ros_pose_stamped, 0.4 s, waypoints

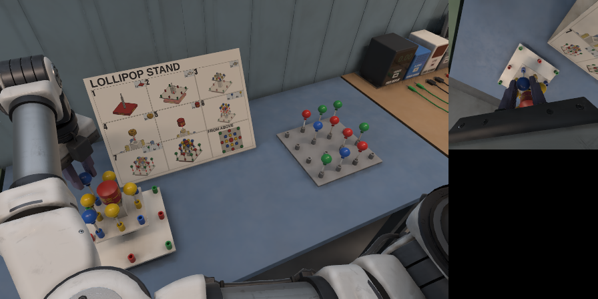R 761 273 191, 0 3 -100, 48 -88 -3, 26. Base. Camera 299 259 636, 56 -42 -72, -61 -79 -2
pose: {position: {x: 0.7611, y: 0.2728, z: 0.1912}, orientation: {x: -0.968, y: -0.250, z: -0.003, w: 0.015}}
gripper: {position: 0.0261}
base: {forward: 0.0000, left: 0.0000, turn_left: 0.000}

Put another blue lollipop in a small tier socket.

pose: {position: {x: 0.7609, y: 0.2729, z: 0.1755}, orientation: {x: -0.968, y: -0.250, z: -0.008, w: 0.011}}
gripper: {position: 0.0226}
base: {forward: -0.0005, left: 0.0002, turn_left: 0.000}
